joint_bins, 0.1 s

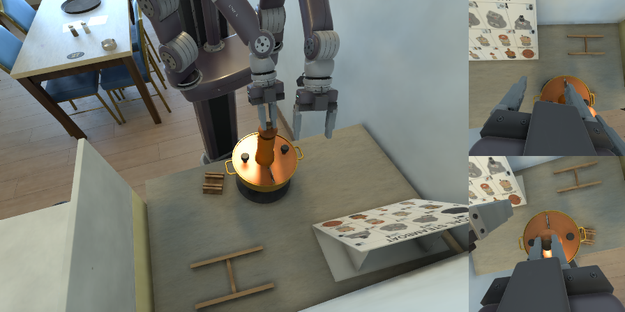R joints -28 -10 43 102 -41 32 79, 431 -78 344, 45 -15 -88, -32 -95 0, 20. L joints -20 17 22 88 12 25 -20, 542 -9 363, 43 -25 -87, -50 -87 0, 78. Torso joints 793. Base. Camera 795 -389 877, -50 26 -83, 52 85 -5

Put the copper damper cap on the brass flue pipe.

128 131 125 131 125 126 131 1 128 127 130 127 128 128 128 212 128 128 128 128
